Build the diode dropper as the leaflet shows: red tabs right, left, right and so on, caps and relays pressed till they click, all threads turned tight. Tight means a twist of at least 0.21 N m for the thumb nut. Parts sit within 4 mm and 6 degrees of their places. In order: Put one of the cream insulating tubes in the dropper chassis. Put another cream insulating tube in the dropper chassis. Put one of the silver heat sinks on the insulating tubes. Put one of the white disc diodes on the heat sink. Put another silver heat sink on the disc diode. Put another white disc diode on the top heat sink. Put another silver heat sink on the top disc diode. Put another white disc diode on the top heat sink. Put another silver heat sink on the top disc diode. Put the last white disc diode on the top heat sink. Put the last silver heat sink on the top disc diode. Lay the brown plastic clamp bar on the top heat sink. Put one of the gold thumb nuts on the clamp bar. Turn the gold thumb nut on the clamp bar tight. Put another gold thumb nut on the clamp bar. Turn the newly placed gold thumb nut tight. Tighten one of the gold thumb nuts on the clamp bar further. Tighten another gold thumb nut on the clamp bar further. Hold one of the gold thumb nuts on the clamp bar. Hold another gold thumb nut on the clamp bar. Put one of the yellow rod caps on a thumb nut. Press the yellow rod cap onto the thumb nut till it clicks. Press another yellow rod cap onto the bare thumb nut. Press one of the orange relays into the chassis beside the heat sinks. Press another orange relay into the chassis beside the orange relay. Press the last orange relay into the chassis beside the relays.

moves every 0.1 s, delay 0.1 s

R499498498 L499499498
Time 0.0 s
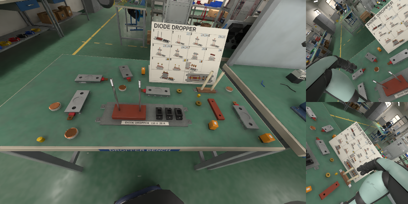C550 R587515294500600500471500596081t513490603i518589604m503590605e630528245 L486504288500600500528500404081t513510603i518411604m503410605e425482240

hold
R499499500
R499501502500500501500
R498502503499500501500
R498503505499500502500e499504507
R498505507499500502500e499506509
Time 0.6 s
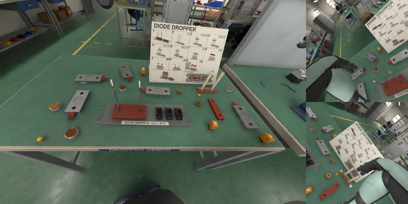C550 R586516296498600499471501596081t513490603i518589604m503590605e630529245 L486504288500600500528500404081t513510603i518411604m503410605e425482240

R497506509498500502500e499506509
R495507511498500503500e499506510
R494508513498500503500e499507510
R493509514498500503500e498506511
R492510516498501503500e497507513
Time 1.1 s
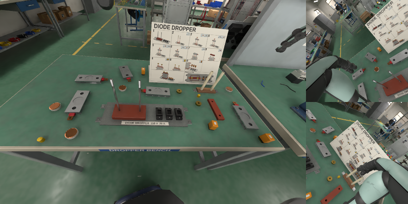C550 R584522304492600494471503596081t513490603i518589604m503590605e629533252 L486504288500600500528500404081t513510603i518411604m503410605e425482240

R491510517498501502500e496506515 L499498499
R489511518498500502500e496505515
R488510519498500502500e495503515
R488510520e494501515
R487510520499501501500e494502515
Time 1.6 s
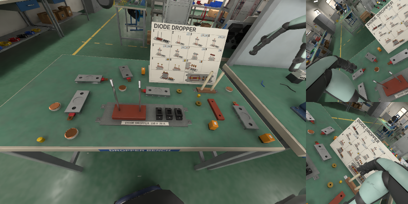C550 R579528314489599490472507596081t513490603i518589604m503590605e627535258 L486504288500600500528500404081t513510603i518411604m503410605e425482240

R487509520499501500500e493499515
R488508520500502499500e493497514
R489507520500502499500e493497513
R490506520501502499500e493496512
R492506519502503499500e493495511
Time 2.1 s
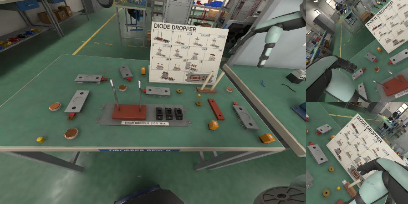C550 R573533326490599488475509596081t513490603i518589604m503590605e623533265 L486504288499600500528500404081t513510603i518411604m503410605e426482240

R494504518502503498500e494494509
R497503517502504498500e494493508
R499503517502504498500e495494506
R501502516503504498500e496495505
R503501515503504497500e496494504
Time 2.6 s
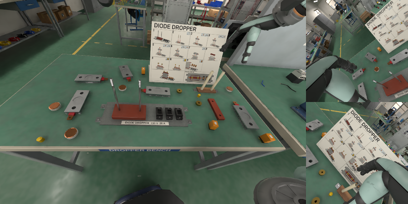C550 R571536337494599492482507598081t513490603i518589604m503590605e620528270 L486504288499600500528500404081t513510603i518411604m503410605e426482240

R505501513503504497500e497493502
R506501511503505498500e498495501
R507501510503505498500e498495500
R508501509502504498500e498495500
R508500508502503499500e499496500
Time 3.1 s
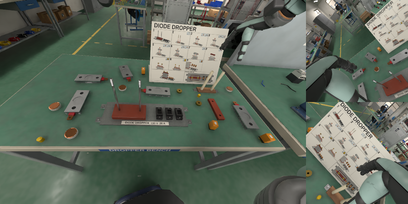C550 R575537344497600496490504599081t513490603i518589604m503590605e619525269 L486504288500600500528500404081t513510603i518411604m503410605e426482240

R508500507502503499500e499497500
R508501505502503498500e499498500
R507501504502503499500e500499500
R506500504502502499500e500500500
R505500502501502499500e499498500
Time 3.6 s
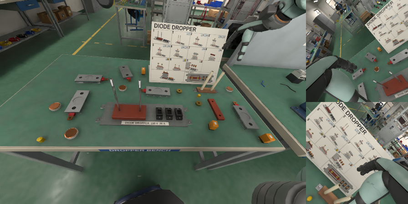C550 R579539348499600499496501600081t513490603i518589604m503590605e619524269 L486504288500600500528500404081t513510603i518411604m503410605e426482240

R503499501
R502498500
hold
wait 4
R499497498
R498497497
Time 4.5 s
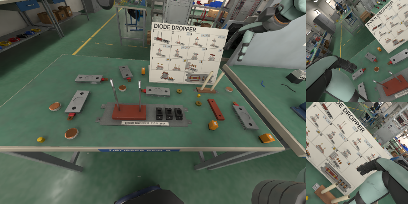C550 R581539349500600499497501600081t513490603i518589604m503590605e619523268 L486504288500600500528500404081t513510603i518411604m503410605e425482240

hold
hold
hold
hold
Ri501500500
Rm501500500
Ri502500500m502500500
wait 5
R499504504t500505501i500492501m500494500 L491500497
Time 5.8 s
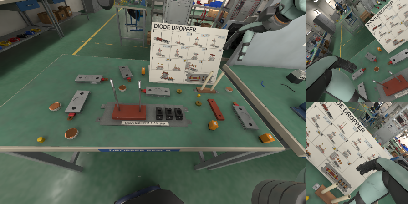C550 R581539349500600499497501600081t513490603i520589604m505590605e619523268 L486504288500600500528500404081t513510603i518411604m503410605e425482240

R499512509501501499500t500511501i500486501m500489500 L481502496500501500500
R498519514t500512501i500486501m500488500 L471503495500502500500
R497524517t500513500i500489500m500488500 L462504494500502500500
R498526515t500511500i500489500m500488500 L454505492500503500500
R499526511501501500500t500512500i500489500m500488500 L450507491500503500500e457523489
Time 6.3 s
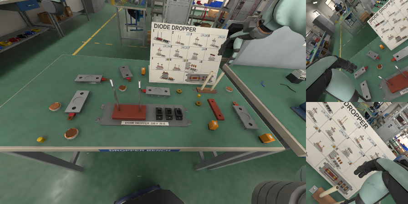C550 R580548355500600500498500600061t513502605i520574606m505577605e618524271 L474506287500600500526500403081t513510603i518411604m503410605e414486237

R499521506t500511500i500494500m500488500 L448507491500503500500
R499515502t500510499i500497499m500496499 L447507492499503500500
R500506499t500499500i500497500m500499500 L447506491499503500500
Rt500502500m500498500 L446507491500503501500
Rt501509498i500494499m500494499 L446507491500503501500
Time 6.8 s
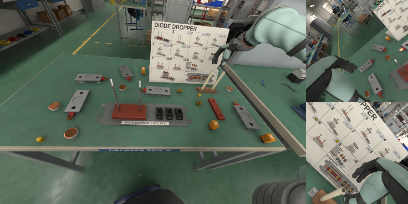C550 R581558359500600500499500600035t513516604i520564605m505564605e618526271 L446510282501600500520500402081t513510603i518411604m503410605e391498227

Rt500501500i500499500m500498500 L447507491499502500500
Rt500507499i500496499m500497499 L447507491499502500500
Rt499497501i500502501m500501501 L447507492500503501500
Ri500502500 L447507492500503501500
L448507491500503500500
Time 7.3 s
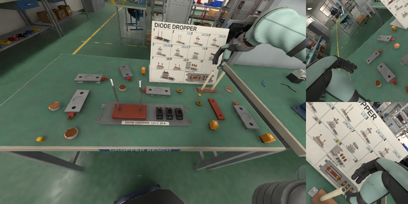C550 R581558359500600501498499600027t513521604i520559605m505560605e619526272 L417515279500600500514500401081t513510603i518411604m503410605e377512210

Rt500498500 L449506492500503501500
L452506492500503501500
R500499499 L462505493
L473503495500501501500
L486501497
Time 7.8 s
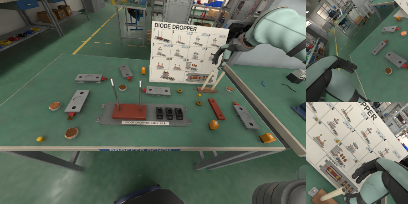C550 R581558359500600501498499600032t512517604i520562605m505562605e619526272 L391519275501600500509500400081t513510603i518411604m503410605e374520196

L496499499
hold
hold
hold
hold
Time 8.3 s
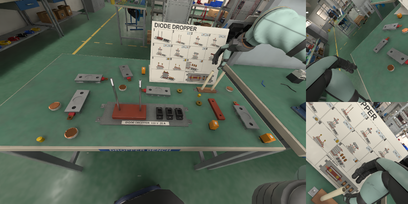C550 R581558359500600501499499600032t512517604i520562605m505562605e619526272 L387520275500600500508500400081t513510603i518411604m503410605e374520194

L501498498
R501499499 L501497498
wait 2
R500498499
hold
R500501499
R500506500
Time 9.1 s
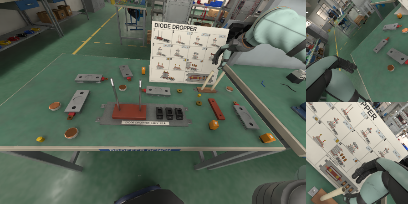C550 R581558359500600501499499600032t512517604i520562605m505562605e619526272 L387519275500600500508500400081t513510603i518411604m503410605e374520195

R500509500
R500510500499500501500
R500511500
R500512500
R500511499
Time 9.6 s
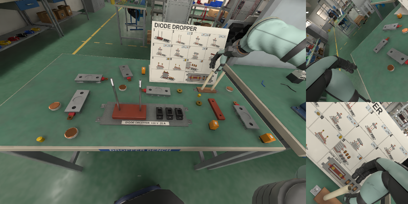C550 R581564360500600500499500600032t512517604i520562605m505562605e619527272 L387519275500600500508500400081t513510603i518411604m503410605e374520194

R500509498e499498501
R500506499
R500503499
R500502499
hold
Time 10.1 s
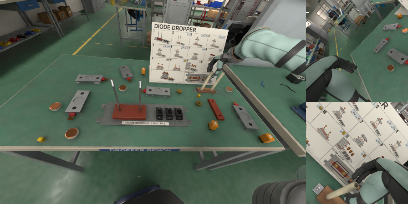C549 R580570360500600500499500600032t512517604i520562605m505562605e619527272 L387520275500600500508500400081t513510603i518411604m503410605e374521195

R500499499
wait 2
Rt500505500i500496500m500495500
hold
Ri500496500m500494500
Rt500504500i500496500m500494500
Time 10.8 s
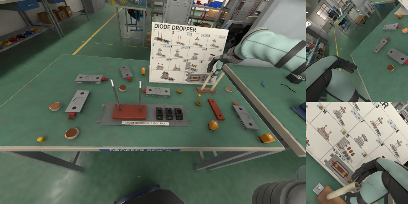C549 R580570360500600500499500600026t513520604i520559605m505558606e619527272 L387520275500600500508500400081t513510603i518411604m503410605e374520194

Rt500504500i500496500m500494500
Ri500496500m500494499
Rt500504500i500496500m500494499
Rt500504500i500496500m500495500
Rt500504500i500496500m500496500
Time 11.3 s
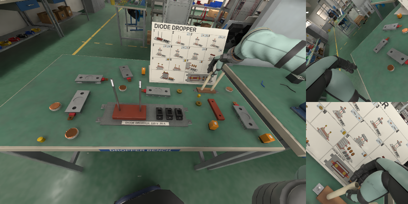C549 R580570360500600500499500600014t513525604i520554605m505550605e619527272 L387520275500600500508500400081t513510603i518411604m503410605e374520194

Rt500501500i500496500m500500501
Rt500499500i500495500m500501500
Ri500495500
Rt500505499i500500499m500497499
Rt501511497i499500499m500495498
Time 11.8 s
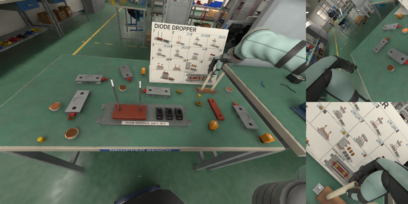C549 R580570360500600500499500600010t513525605i520548606m505548606e619527272 L387520275500600500508500400081t513510603i518411604m503410605e374520194

Rt501513497i499499499m500494498
Rt501509497i499496498
Rt501504499i499495498m500498499
Ri499494498m500499500
Ri499495499
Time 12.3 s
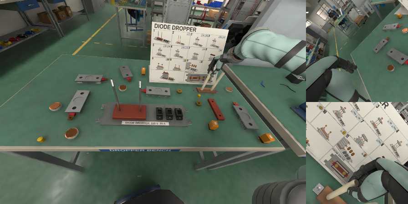C550 R580570360500600500498500600005t513530604i520550605m505544604e619527272 L387520275500600500508500400081t513510603i518411604m503410605e374520194

Rt500505499
hold
hold
hold
Rt501505498
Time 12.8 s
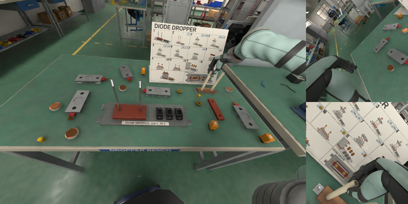C549 R580570360500600500499500600005t513529604i520550605m505544605e619527272 L387520275500600500508500400081t513510603i518411604m503410605e374520194

hold
hold
hold
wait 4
R500491499
R500483499
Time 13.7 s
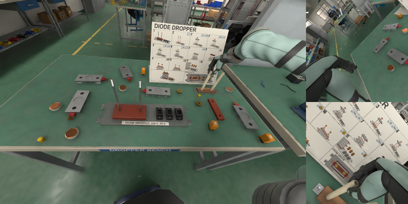C550 R580569360500600500499500600005t513529604i520550605m505544605e619527272 L387520275500600500508500400081t513510603i518411604m503410605e374520194

R498474498500499500500
R496466497
R491458494500499500500
R484452492500498500500
R480450490500497499500
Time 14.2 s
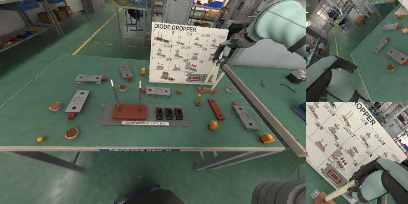C550 R577552358499600500497500600005t513529604i520550605m505544605e618525273 L387520275500600500508500400081t513510603i518411604m503410605e374520194

R477451489500497499500
R475452489500497500500
R475452488500496500500
R475452488500496500500e479482514
R475452488500497500500
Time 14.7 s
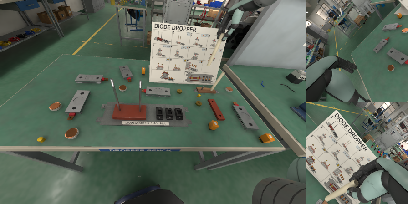C550 R564526353500600500490500600005t513529604i520550605m505544605e610520280 L387520275500600500508500400081t513510603i518411604m503410605e374520194

R475451488500497500500
R474452487500496500500
R471456486501496500500
R467462484501496500500
R460472481500495500500
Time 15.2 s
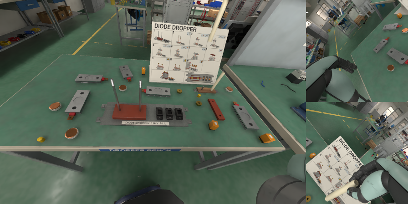C550 R549501346500600500483500599005t513529604i520550605m505544605e596507286 L387520275500600500508500400081t513510603i518411604m503410605e374520194

R455481479500494500500
R453490478501493500500
R452497478501493500500
R452499478500493500500
R451500477499493500500
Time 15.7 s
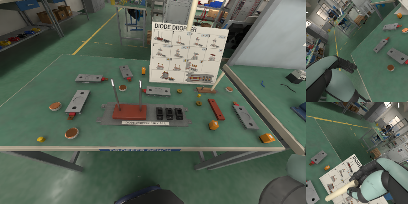C550 R523494335501600501471500596005t513529604i520550605m505544605e583498288 L387520275500600500508500400081t513510603i518411604m503410605e374520194

R452504477500493501500
R453509478500493501500
R454514479500493501500
R456518480500494501500
R459522480500494500500
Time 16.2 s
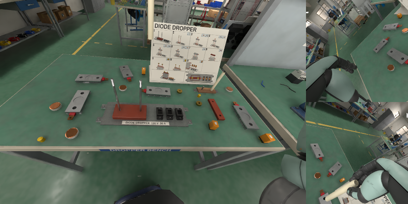C550 R496500324501600500459500591005t513529604i520550605m505544605e569495290 L387520275500600500508500400081t513510603i518411604m503410605e374520194

R461523481500494500500
R465522483500495501500
R470520486500496501500
R477517488500496501500
R483515491500497501500 L502498499
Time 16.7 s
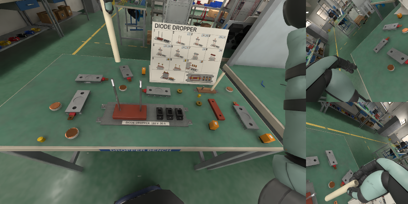C550 R476512315501600501451500587005t513529604i520550605m505544605e557496293 L387520275500600500508500400081t513510603i518411604m503410605e375520194

R490514494500498501500
R496511497
R500505498
hold
hold
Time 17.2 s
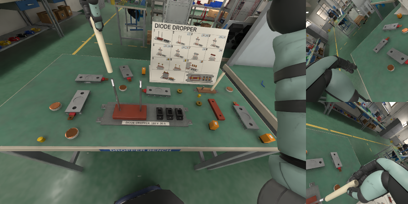C550 R471518313500600501449499586005t513529604i520550605m505544605e554499295 L387520275500600500508500400081t513510603i518411604m503410605e374520194

hold
hold
R502499500
R503499500
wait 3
R502501499500500501500
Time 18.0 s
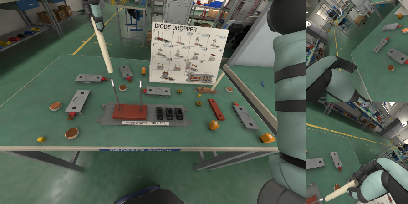C550 R472518313500600501449500586005t513529604i520550605m505544605e555499295 L387520275500600500508500400081t513510603i518411604m503410605e374520194

R503504499501500502500
R503505499502500502500
R503504498501500502500
R503504498501500503500
R503505498
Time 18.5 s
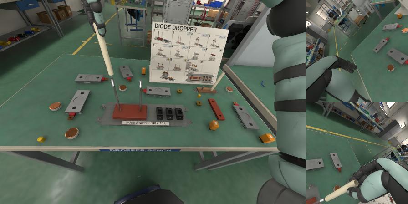C550 R472521313497600502449497586005t513529604i520550605m505544605e557500296 L387520275500600500508500400081t513510603i518411604m503410605e374520194

R503505499501500502500
R503505499
R502505499
R501504499
R501503499
